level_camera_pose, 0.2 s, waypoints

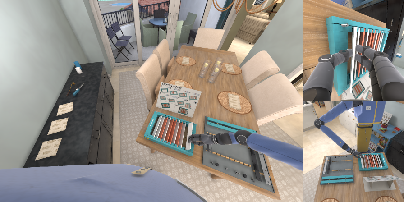R 331 882 311, -63 75 20, -70 -66 28, 1, tips 0 -12 176, 15 12 178, -15 11 178. Base. Camera 975, 0 76 65, 100 1 0
R583720328437575520430434528001t500500500i500500500m500500500 B500500500

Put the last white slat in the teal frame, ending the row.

R582722328438575522430434527000t500520490i500484493m500484493
